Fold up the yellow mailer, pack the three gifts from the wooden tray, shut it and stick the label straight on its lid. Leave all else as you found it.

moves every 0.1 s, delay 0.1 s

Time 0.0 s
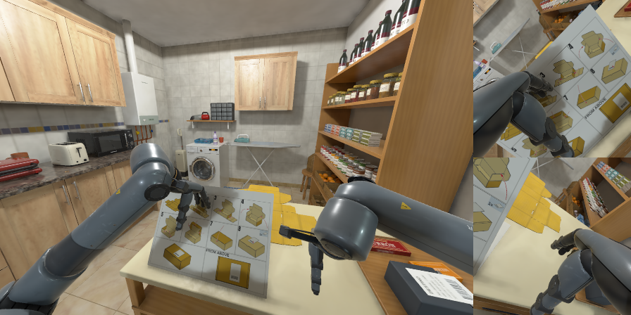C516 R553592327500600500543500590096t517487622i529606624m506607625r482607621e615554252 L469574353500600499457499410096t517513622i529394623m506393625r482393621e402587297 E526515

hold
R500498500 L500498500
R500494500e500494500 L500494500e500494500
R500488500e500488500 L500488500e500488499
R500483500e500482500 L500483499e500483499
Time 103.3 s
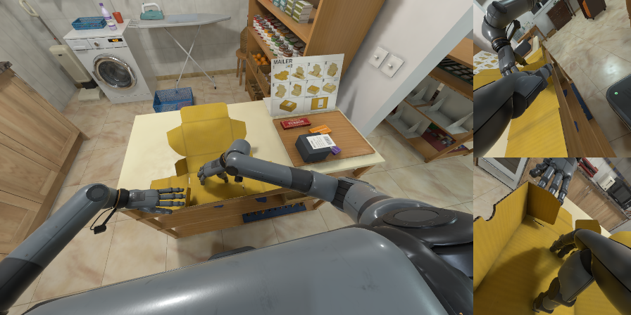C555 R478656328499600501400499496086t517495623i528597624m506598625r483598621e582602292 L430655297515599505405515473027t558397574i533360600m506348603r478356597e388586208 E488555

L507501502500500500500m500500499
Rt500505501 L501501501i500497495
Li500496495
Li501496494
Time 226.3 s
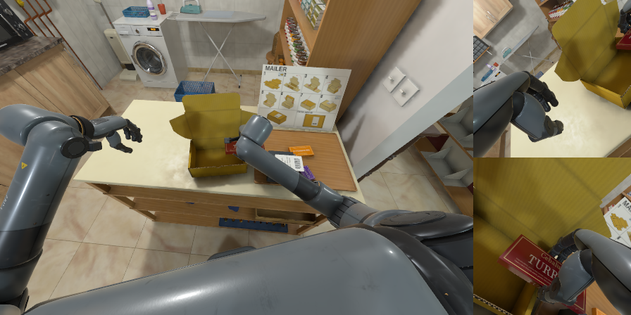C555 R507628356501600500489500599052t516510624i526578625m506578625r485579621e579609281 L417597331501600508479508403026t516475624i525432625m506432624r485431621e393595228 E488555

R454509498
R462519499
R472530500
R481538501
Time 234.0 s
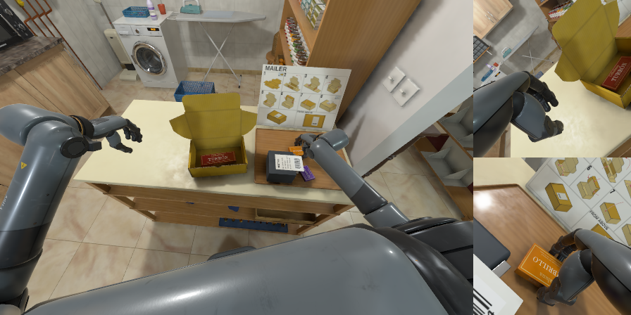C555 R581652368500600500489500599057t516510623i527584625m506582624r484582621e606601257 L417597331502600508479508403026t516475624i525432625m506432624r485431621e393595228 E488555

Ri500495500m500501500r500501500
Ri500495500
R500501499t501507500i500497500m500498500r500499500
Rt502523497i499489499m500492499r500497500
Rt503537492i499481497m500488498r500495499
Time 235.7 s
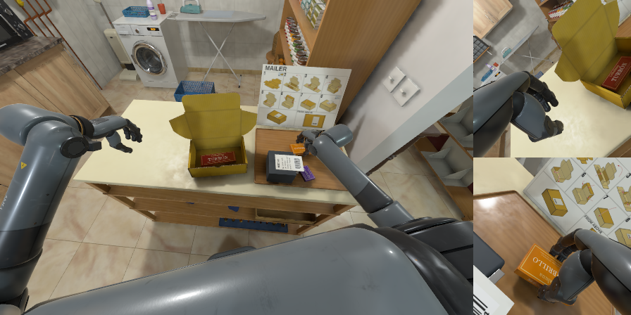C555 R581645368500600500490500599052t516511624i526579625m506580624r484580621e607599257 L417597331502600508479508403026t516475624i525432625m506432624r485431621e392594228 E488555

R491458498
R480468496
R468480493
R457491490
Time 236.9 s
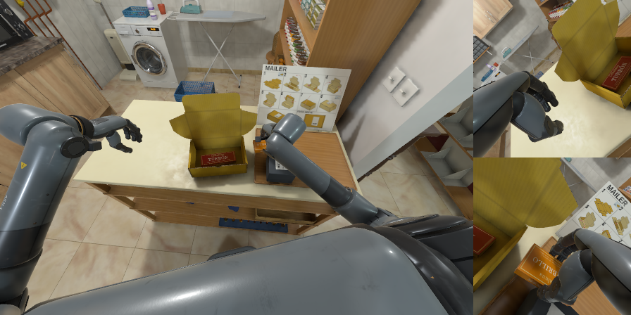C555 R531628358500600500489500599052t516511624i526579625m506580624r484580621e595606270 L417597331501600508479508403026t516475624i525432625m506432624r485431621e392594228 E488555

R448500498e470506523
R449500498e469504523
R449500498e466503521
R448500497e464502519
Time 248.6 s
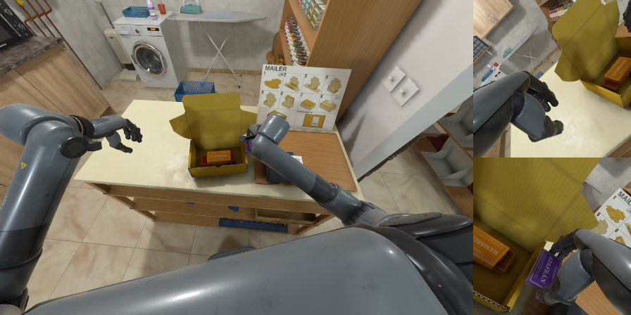C555 R516628356493600499489500599064t516508624i527588625m506589625r484582621e589607275 L417597331501600508479508403026t516475624i525432625m506432624r485431621e392594228 E488555

R448502498
R449504498
R455511499t506539492
R464522501
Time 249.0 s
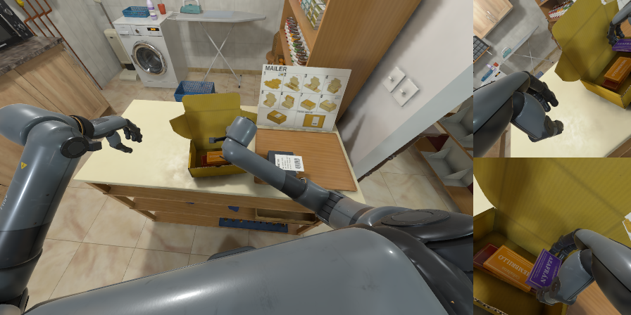C555 R493629355493600499489500599064t516508624i527588625m506589625r484582621e573610283 L417597331501600508479508403026t516475624i525432625m506432624r485431621e393594228 E488555

R475527502
R486525501e493501501
R494521501
R499517501
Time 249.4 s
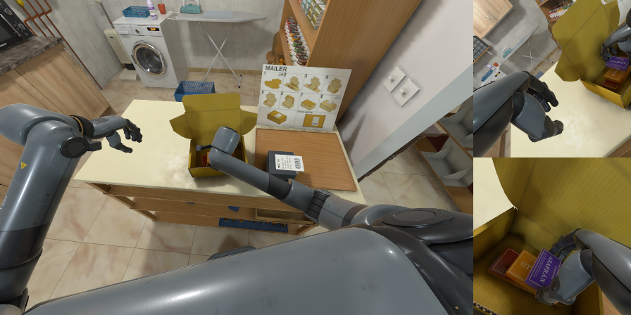C555 R483640356494600499489500599064t518508624i527588625m506588625r484582621e565610285 L417597331502600508479508403026t516475624i525432625m506432624r485431621e393594228 E488555

R500511500
hold
R501501499
hold
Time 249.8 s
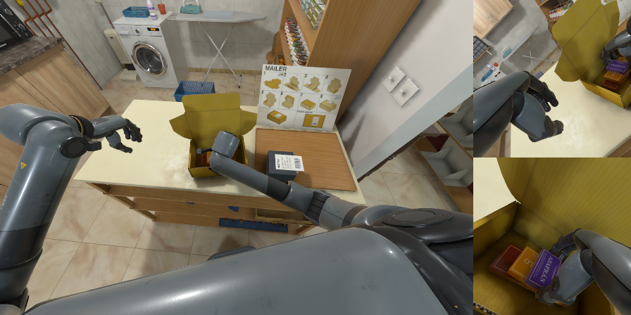C555 R483643356493600499489500599064t518508624i527588625m506588625r484582621e565611284 L417597331502600508479508403026t516475624i525432625m506432624r485431621e393594228 E488555

hold
Rt502520498i499488500m500492499
Rt499500500i500500501m500499500
Rt500499500i500501500m500501500r500501500
Rt500499500i500501500m500501500r500502500
Rt500499500i500502500m500502500r500503500
Rt500498500i500502500m500503500r500504500
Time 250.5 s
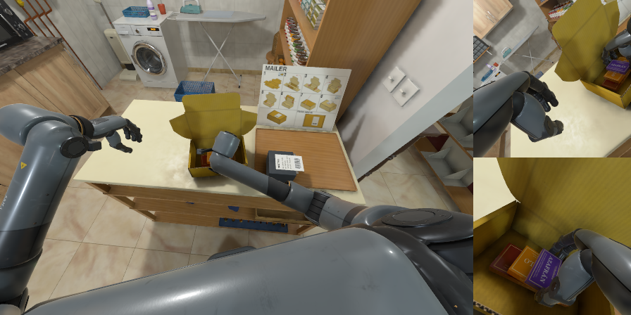C555 R483644356493600499489500599068t517505624i528590625m506590625r484582621e565611284 L417597331502600508479508403026t516475624i525432625m506432624r485431621e393594228 E488555

Rt500490500i501508500m500508500r499512500
Rt500492500i501506500r499511500
Ri500502500m500503500
Rt500500499m500499500
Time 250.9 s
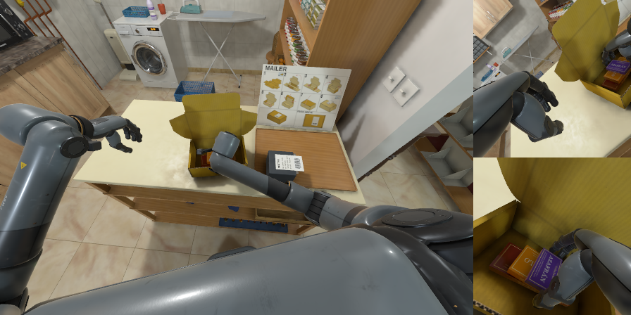C555 R483644356493600499489500599083t517497624i528597625m506597625r483593621e565611284 L417597331502600508479508403026t516475624i525432625m506432624r485431621e393594228 E488555

Rt500501500r500501500
hold
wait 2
R501479498t500502500i500499500m500497500r500498500 L501502509501495494500
R505460496t500507500i499493500m500492500r501492500 L502505517501490488500
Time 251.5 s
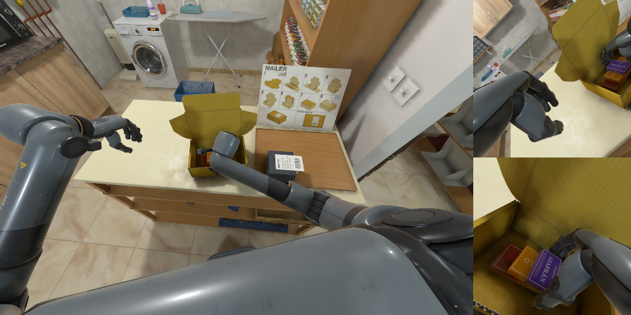C555 R483643356493600499489500599082t517498624i528596625m506596625r483596621e565611284 L417597331503600509480509402026t516475624i525432625m506432624r485431621e393594228 E488555

R515462498t500511500i499490500m500488500r501488500 L503506520501489485500
R527474500t499510500i499490500m500488500r501488500 L504506521501489485500
R539486501t499510500i499490500m500488500r501488500e528497493 L504505520501489486500
R549494502t500510500i499490500m500488500r501488500 L504505520502488486500
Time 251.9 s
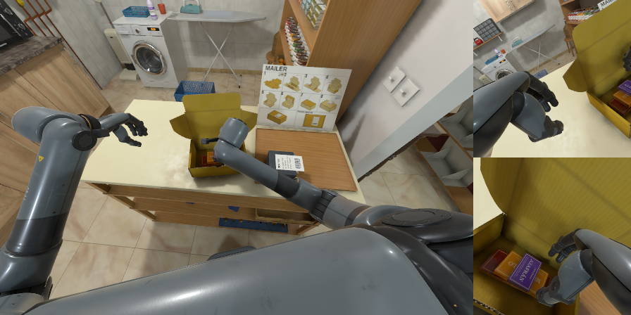C555 R492628355493600499489500599059t517509624i527585625m506583625r484582621e569610285 L420599340523597512499512401026t516475624i525432625m506432624r485431621e397599232 E488555

R553498503t500509500i499489500m500488500r501488500 L504505520502488486500
R552499503t500509500i499488500m500495500r500495500 L504506519502489486500
R551500503t500509500i499493500m500495500r500496500 L503507519502489486500
R551499504500500499500t500502499i500496499 L503507519501488485500
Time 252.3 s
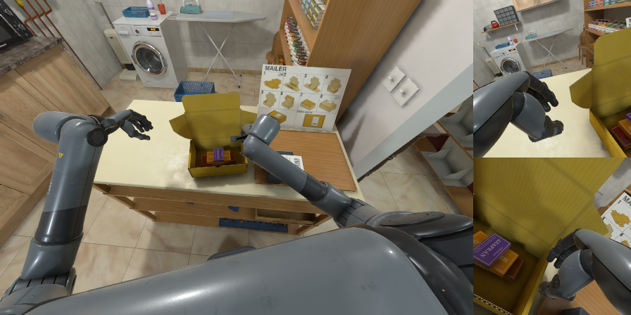C555 R514628357493600499489500599034t517520624i526571625m506571625r485571621e584608278 L421602349540589520519513403026t516475624i525432625m506432624r485431621e403604236 E488555

R550495505t501514496i499490497m500493498 L503506520501488485500
R545489508500499498500t500501500i500499500m500499500e527486491 L504506520502489486500
R537479513500497497500t501509498i500496499m500498499 L504507519502489486500
R530471517501496497500t500496502i500504501m500502501 L504507519501488486500
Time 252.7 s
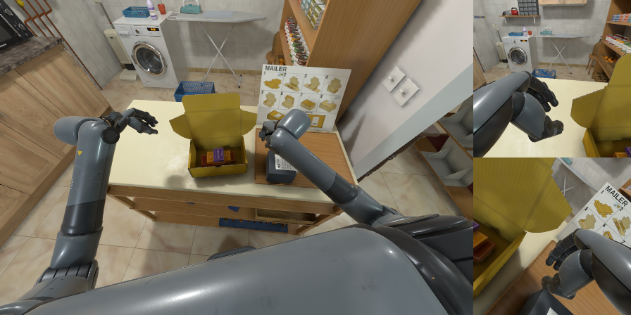C555 R535624360495600499487500599021t517528623i525565624m506566624r485569621e597604271 L423604359555578530538508408026t516475624i525432625m506432624r485431621e411608240 E488555

R522469517501497499500t500497501 L503507520501488486500
R515473516501499502500 L503507518502489487500
R506482513501503507500 L502504510501493492500
R500491510501506512500 L501501503
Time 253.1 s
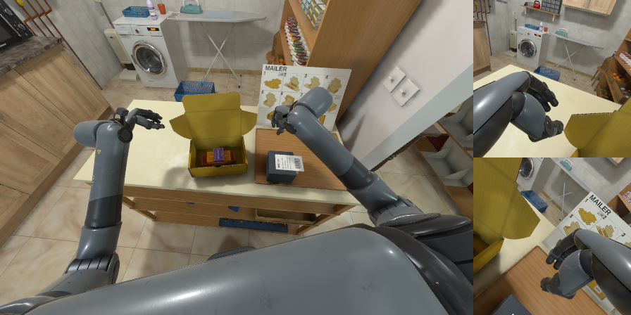C555 R544612367493600500484499599025t517526624i525567625m506568625r485569621e602598275 L425607367564565541554501416026t516475624i525432625m506432624r485431621e420612244 E488555

R496495509501508514500
R495497508501509515500
R495498508502509515500
R495499508502509516500
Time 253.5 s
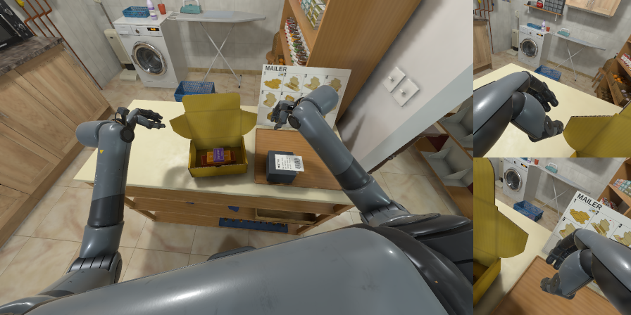C555 R541610372472596504497495600026t517525624i525568625m506568625r485569621e598602275 L425607367564565542555500416026t516475624i525432625m506432624r485431621e421612245 E488555

R495498507501509516500
R494498507501509515500
R494499508502509515500
R494499508502509516500
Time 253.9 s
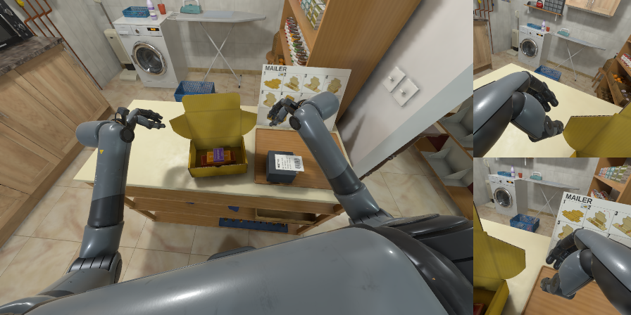C555 R538609375451587510512495599026t517525624i525568625m506568625r485569621e592607271 L425607367564565542555500416026t516475624i525432625m506432624r485431621e421612244 E488555

R494499507502509516500
R494499507501508515500
R494499507501508515500
R495499507501508515500
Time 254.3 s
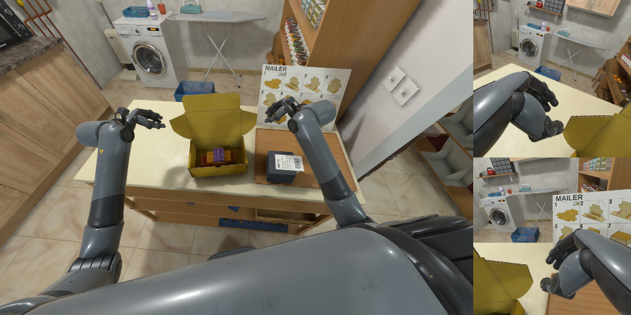C555 R534608379434572519526498597026t517525624i525568625m506568625r485569621e585612267 L425607367564565542555500416026t516475624i525432625m506432624r485431621e421612244 E488555

R497500504501506509500
hold
hold
hold
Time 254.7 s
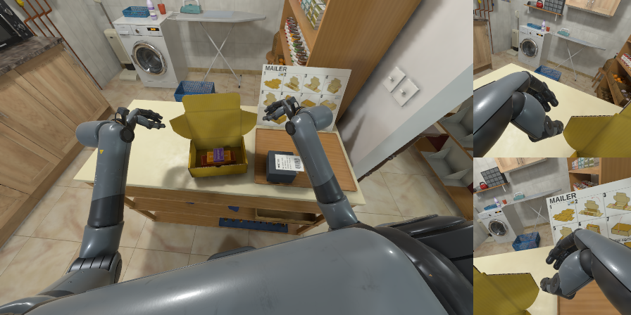C555 R533607381428565525533500594026t517525624i525568625m506568625r485569621e579615265 L425607367564565542555500416026t516475624i525432625m506432624r485431621e421612244 E488555

hold
R490499499 L511500501
R481499499 L522500502501499499500
R480499499 L523500502
R483500498500499501500 L520500503500499500500
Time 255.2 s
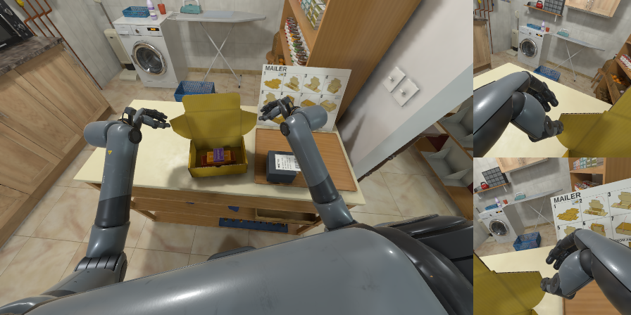C555 R528607380428565525533500595026t517525624i525568625m506568625r485569621e577615266 L431607368564564543555500417026t516475624i525432625m506432624r485431621e423613245 E488555

R485500498 L518500503
R486500499500500500500 L516500503
R488500499 L508499502
R489500499 L503500501
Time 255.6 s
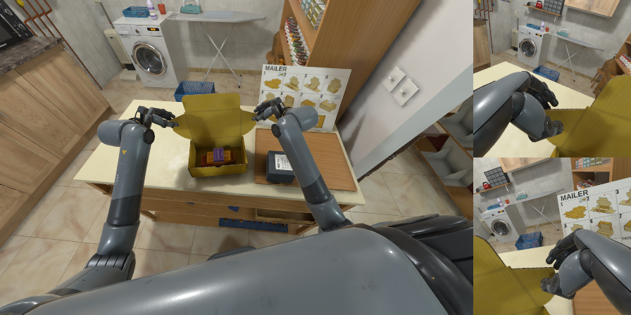C555 R521607380427564525532500595026t517525624i525568625m506568625r485569621e573616266 L438606369564564543556500417026t516475624i525432625m506432624r485431621e427614246 E488555

R493500499
hold
hold
hold
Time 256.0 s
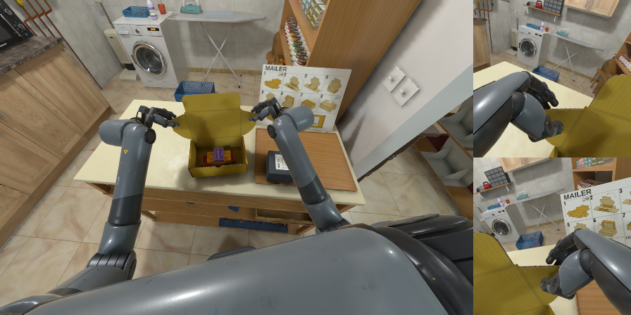C555 R519607379428564525532500595026t517525624i525568625m506568625r485569621e572616267 L439607370564564543556500417026t516475624i525432625m506432624r485431621e428614246 E488555

hold
Rt500503500i500498500m500497500r500497500 Lt500496500i500502500m500503500r500502500
Rt500505500i500495500m500495500r500495500 Lt500494500i500505500m500505500r500505500
R500500500t500505500m500495500r500494500 Lm500505500
Rt500505500i500495500m500495500r501494500 Lt500495500i500505500m500505500r500505500
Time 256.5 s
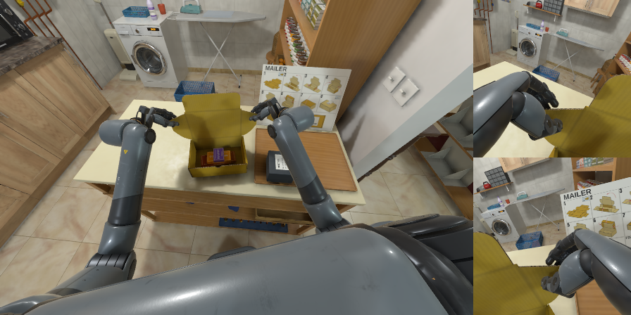C555 R519607379427564525532500595019t517529624i525564625m506564625r486565621e572616267 L439607369564564543556500417019t516471624i525435625m506435625r486435621e428614246 E488555

Rt500504500i500495500m500495500r501494500 Lt500496500i500505500m500505500r500505500
Rt500504500i500495500m500495500r500500499 Lt500496500i500505500m500505500r500505500
Rt500504500i500495500m500494500 Lt500496500i500505500m500505500r500505500
Rt500504500i500495500m500494500 Lt501500500i500505500m500505500r500500499
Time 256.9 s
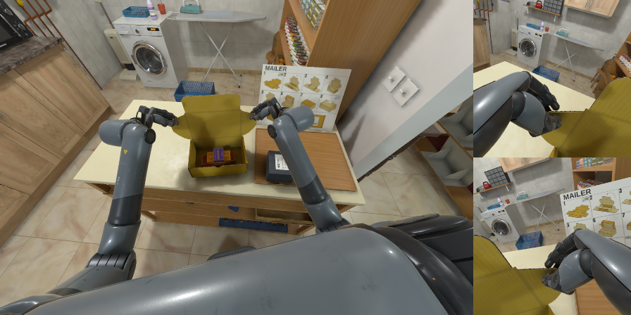C555 R519607379428564525532500595008t517534624i525559625m506558625r486561621e572616267 L439607369563564543556500417009t516466624i525441625m506441625r486440621e428614246 E488555

Rt500505500i500495500m500499500 Li500505500m500505500r500499500
Rt500501500m500498499r500501501 Li499505500m500505500
Rt500505498i500498499m500497498 Lt500494499i500502499m500500499
Rt501508497i500497498m500494498r500499500 Lt501489497i500503498m500501498r500502499
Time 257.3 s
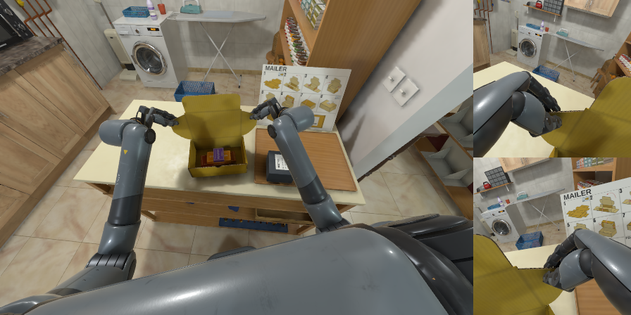C555 R519607379427564525532500595003t517536624i524553625m506557626r486563621e572616267 L439607369563564543556500417004t517467624i524447625m506446625r486439621e428614246 E488555

Rt501511496i500496498r500498499 Lt501486496i500503498m500502498
Rm500494497 Lt501489496i500503498m500504498
Rm500494497 Lt501490497i500504498m500505498
Rt501510497i500496498
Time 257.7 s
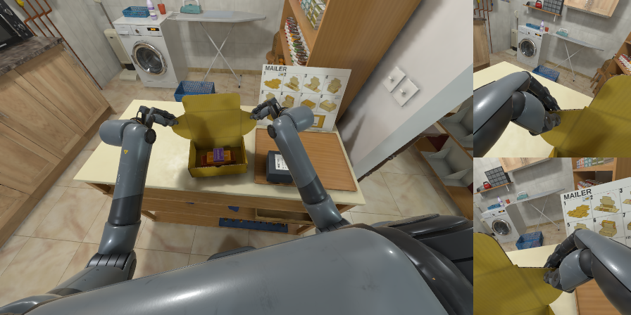C555 R519607379427564525532500595000t517538623i524552624m506556625r486562620e572616267 L439607369564564543556500417000t517463623i524448623m506445625r486439621e428614246 E488555

hold
R500500499500501500500 L499500498500499500500
R499501493500505500500 L503501492500494500500
R497502486500510501500e488506481 L507502486500488499500e515508483
R495502482500513501500e490506479 L511502484501485498500e514508480
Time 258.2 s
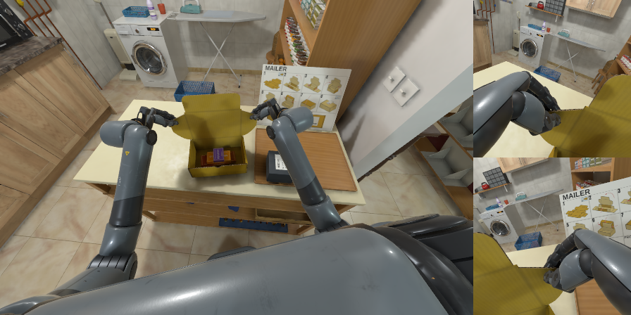C555 R519607378428564527535500594000t517538623i524552623m506556625r486562620e571617265 L439607368562564545559501419000t517463623i524448623m506445625r486440621e430615244 E488555

R492502483500514501500e493504481 L515502486501485498500e513507482
R488502486500513502500e493503485 L518502489501485498500e514506486
R485502488501513502500e492503489 L520501491501486499500e515504490
R484502488500513502500e492502493 L522502492501487499500e512503493
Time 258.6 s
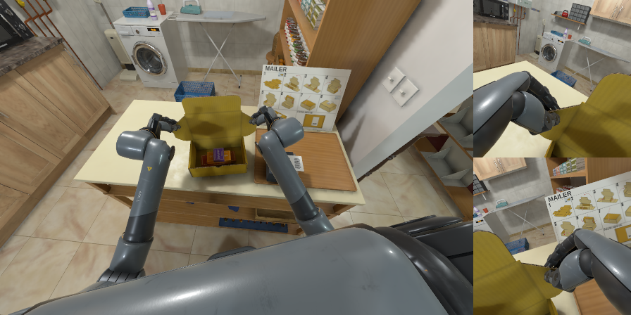C555 R517608372435563542554500584000t516539623i524554624m506556625r486562620e567619257 L443607363551562560576501435000t516461623i524446624m506445624r486441620e435618237 E488555

R483503488500512501500e494501497 L521503492501489499500e507502495
R482504490500510501500i499493498e497500500 L519505492501492499500m500501499e500501494
R483504491500509501500t501508497i499494498m500497499e501500503 L517507491501495498500e495500493
R485505490501506501500e506499504 L517509490501497498500e491500491
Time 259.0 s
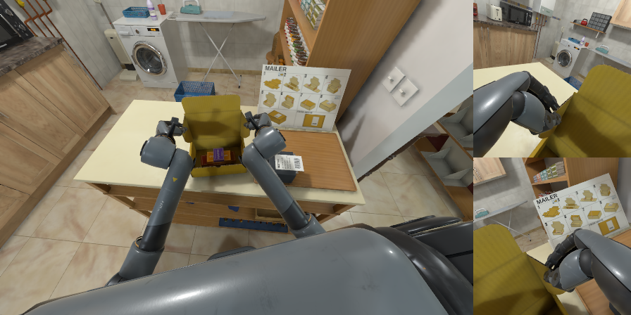C555 R512608367443562554569500573000t517539623i524555624m506553624r486562620e565620255 L450607359539561569586501450000t518462623i524444624m506447623r486441620e438619234 E488555

R486506489501503501500m500499500e509499502 L517510491501499498500e490499492
R487508489501501502500e505500498 L514508495e493499495
R486508490501500502500e500501494 Lt498492497m500502500
R489507494 L508505502
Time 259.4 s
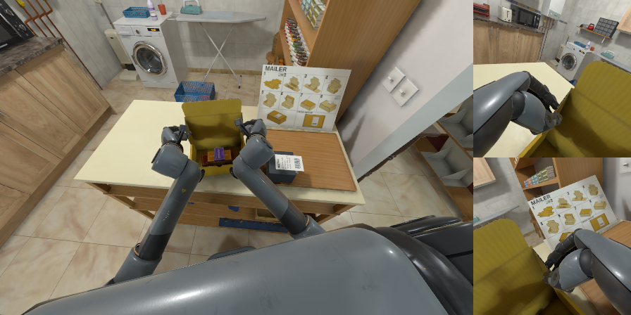C555 R508609363447559561575499566003t519537623i525559625m506554625r486562620e568619255 L454609355536558573589501455004t519462623i525439626m506445624r486441620e435619231 E488555

R492506498499498501500
R493505501t497509497i499486496
hold
hold
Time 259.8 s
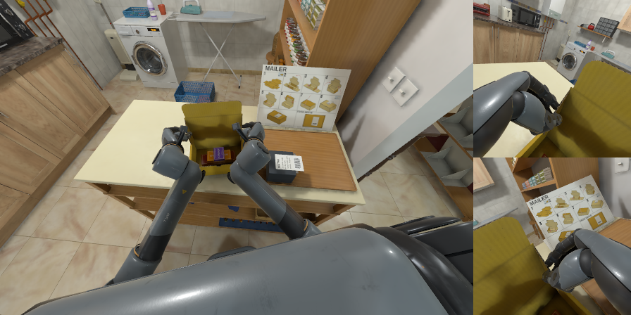C555 R507610361448558563576499565005t520537623i525562626m506555625r486562620e567620254 L454609355536558573589501455005t519463623i525439626m506445625r486441620e435619231 E488555

R493507501 L508506502500503499500
R493510499499496501500 L510508501501502499500
R494513496500496502500 L510512497501503498500
R494515494501496502500 L509514495501503498500t497491497i499514495m500501499
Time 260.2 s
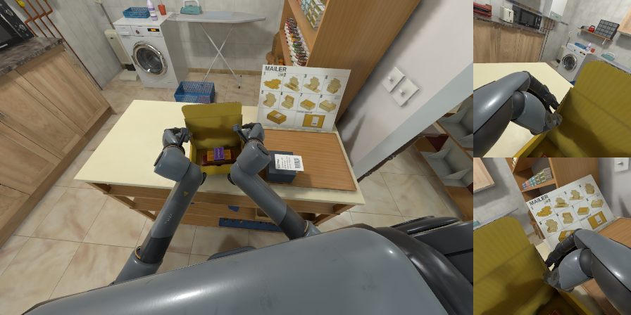C555 R507611360447557563576499565005t520537624i525562626m506555625r486562620e568620253 L454610354536556574590501456005t519463623i525438626m506445625r486441620e436619230 E488555

R494516492501497502500t496510497m500498499 L508515494501503498500
R495516492501497502500 L508516494501504498500
R495517492501496503500 L507516494502504498500
R496517493501495503500 L507516494502504497500
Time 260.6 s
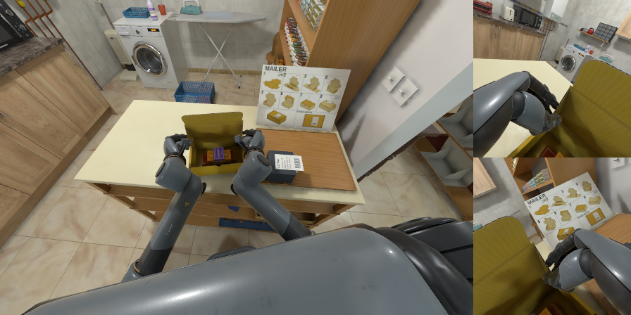C555 R508615356445553565576499565006t518536624i525562626m506555625r486562620e570619246 L455614350537553576589501455006t517464623i525437626m506445624r486441620e436619223 E488555

R497517494501496503500e513496489 L506516495502504497500
R497516494502496503500 L505516495503505498500
R499516494502496503500 L503515495503505498500e494497485
R500515494502495503500 L502514494503504497500e493497486
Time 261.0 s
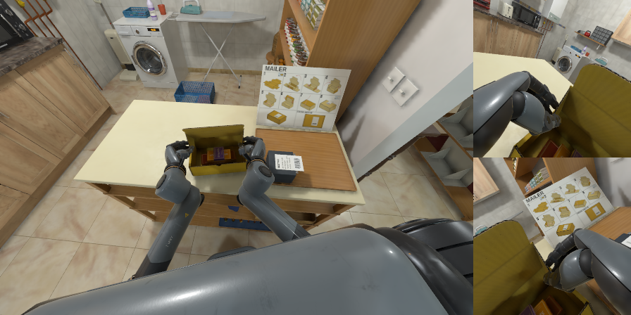C555 R509620352442548566575499567007t516535624i525562626m506555625r486562620e575618240 L455620346541548578588501453007t516464624i525438626m506444625r486441620e437619214 E488555

R503513495502495502500 L499513495502504497500e493497488
R505510497501495502500 L496510496501505498500t502491497i499515496m500502500
R503506499t502511496i499486495
hold
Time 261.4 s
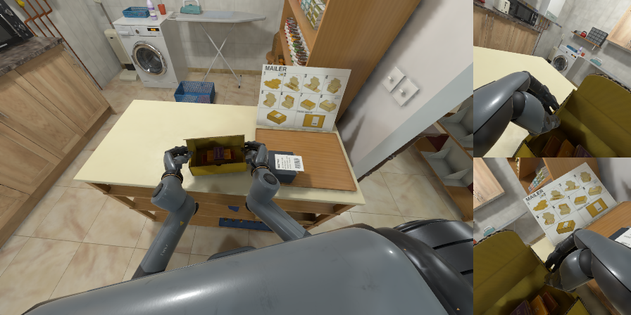C555 R511624350437543565572500570005t514535624i525559626m506556625r486562620e580616235 L453623343545543578587500450005t515465623i525442625m506444625r486441620e434617208 E488555

L502502501
R498502500t504512497 Lt503489497
Lt503491498i499509497
L502501502t501497499i500503499m500501500
L502500502t500501500i500499500m500499500r500499500
L502499502t499501500m500498500r500498500
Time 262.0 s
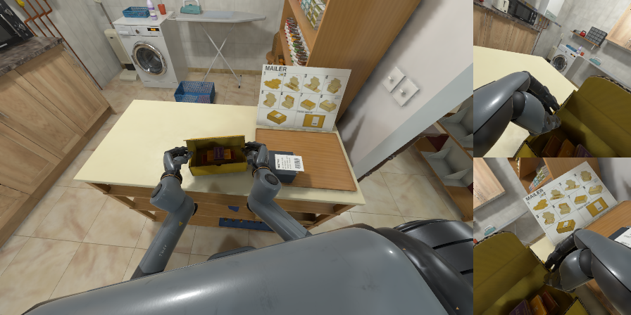C555 R511624349437543564571500570005t516535624i524558625m506555625r486562620e580615235 L453623343546543578586500449006t516466624i524442625m506445625r486441620e434617208 E488555

L502499502t500502500i500498500m500497500r500497500
L502499503500501500500t500502500i500497500m500497500r500497500
L501498502t500505500i501493500m500493500r499494500
Lt501510500i501488499m500488500r499489501
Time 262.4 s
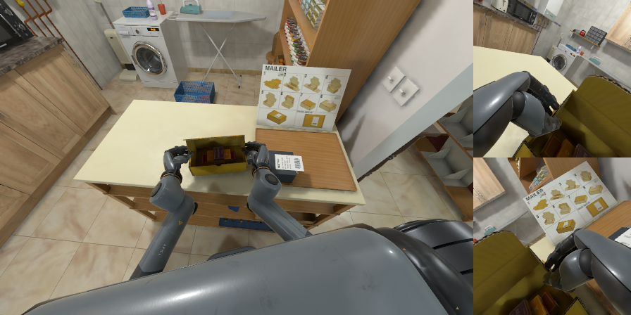C555 R511624349437543564571500570005t516535624i524558625m506555625r486562620e580615235 L454623343546544577586500449011t515468624i525439625m506442625r486438620e433617209 E488555

L500498498t501510500i501486499m500487500r499489501
L500499492t501506500i501492499r499493500
L498499486i500499500r500499500
L494498485498502501500
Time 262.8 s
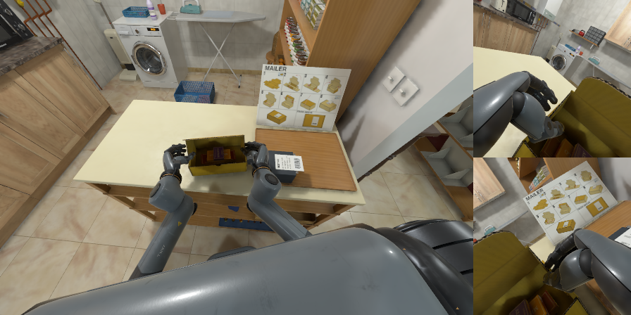C555 R511624349437543564571500570005t516535624i524558625m506555625r486562620e580615234 L454622342546544577586500448034t516478624i526426624m506429625r485426621e433617207 E488555

L487498488497504503500
Rt503512496i499487495m500498500 L477496496494506505500r500501500e459486502
L469494503491508507500e442479513
L465492507489510509500
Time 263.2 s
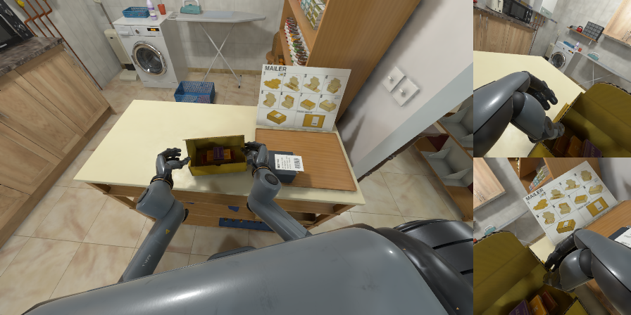C555 R511624349437543564571500570005t517535624i524558625m506555625r486562620e580615235 L448621337548549572583501444035t516479624i526428625m506428625r485427621e423613204 E488555

L466491509489511510500
L474489509491512510500
Ri499489496 L483488508492512511500
L492486506494512512500
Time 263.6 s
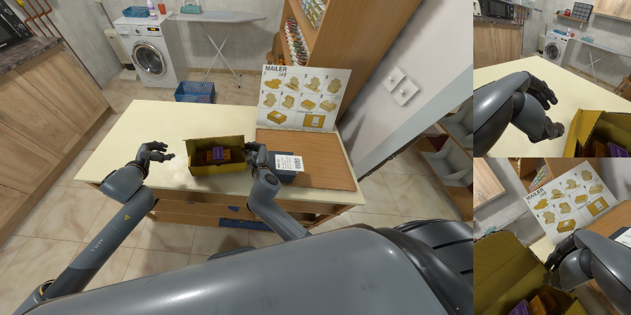C555 R511624349437544564571500570004t517535624i524557625m506555626r486562620e581615234 L435618339551566555572502431035t516478624i526428625m506428625r485428621e398599212 E488555

L498485506495513512500
L499485506495513512500
L500485506495513513500
L501486506496513513500
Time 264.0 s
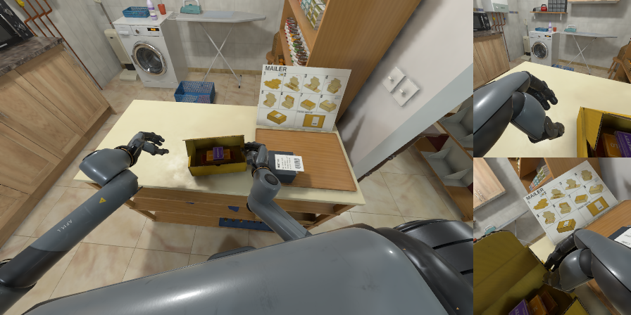C555 R511624349437544564571500570004t517535624i524557625m506555626r486562620e580615235 L432612342547579539556507418035t516478624i526428625m506428625r485428621e386585220 E488555

L501486506496513512500
L501486506496513512500
L500485506496513512500
L500485506495513512500
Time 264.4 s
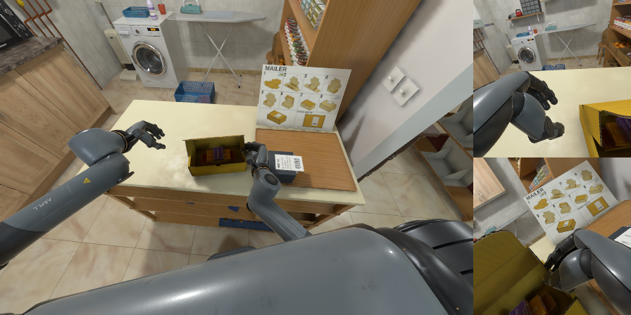C555 R511624349437544564571500570004t518535624i524557625m506555626r486562620e580615235 L432607344537589525537511408035t516478624i526428625m506428625r485428621e380573229 E488555

L501485506495513512500
L501486506496513512500
L501486506496512512500
L501486506496512512500
